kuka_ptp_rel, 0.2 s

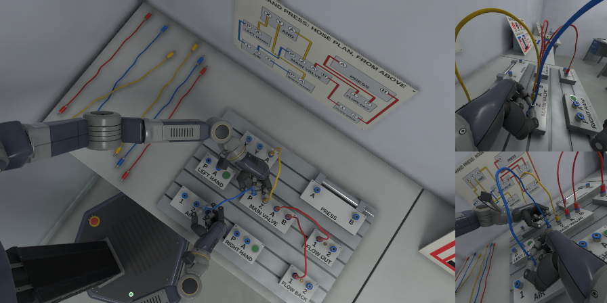R joints 12 -18 -3 91 75 -48 -16, 401 -60 89, 12 90 -41, 98 -16 -7, 2, tips 17 34 106, 19 57 108, 7 45 63, -10 43 56, -22 41 51. L joints -3 43 -40 31 91 -48 -35, 550 -102 68, -35 -58 -73, -81 58 -7, 2, tips 18 -33 107, 18 -57 108, 7 -45 64, -11 -43 56, -22 -42 51. Torso joints 718. Base. Camera 423 -157 1237, 10 17 -98, 87 -50 0

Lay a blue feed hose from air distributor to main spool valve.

R: GRIP(0.0)
L: PTP_REL {A1 -0.30, A2 0.22, A3 0.35, A4 -0.89, A5 0.40, A6 -0.07, A7 -0.78}
L: GRIP(0.0)
L: SET_thumb({thumb_x 0.1, thumb_y -5.2, thumb_z -2.7})
L: SET_index({index_x 1.1, index_y 3.6, index_z -1.7})
L: SET_ring({ring_x 0.2, ring_y 0.1, ring_z 1.3})
L: SET_little({little_x -0.5, little_y 1.0, little_z 0.7})
